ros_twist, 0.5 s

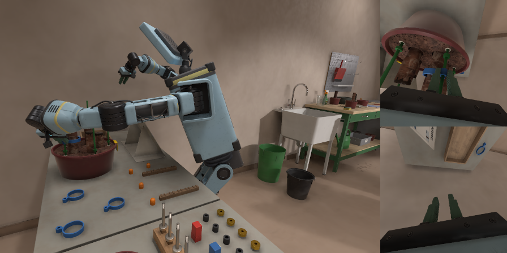R 559 -370 1206, 52 -37 -77, 58 81 0, 24. L 651 239 958, 6 -70 -71, 100 9 0, 17. Base. Camera 56 1169 1301, 0 -97 -25, -100 -1 4

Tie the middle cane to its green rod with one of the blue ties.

right_twist: {linear: {x: 0.000, y: 0.000, z: 0.000}, angular: {x: 0.00, y: 0.00, z: 0.00}}
right_gripper: {position: 0.024}
left_twist: {linear: {x: -0.002, y: 0.002, z: -0.063}, angular: {x: 0.00, y: 0.00, z: 0.00}}
left_gripper: {position: 0.000}
cmd_vel: {linear: {x: 0.000, y: 0.000}, angular: {z: 0.000}}
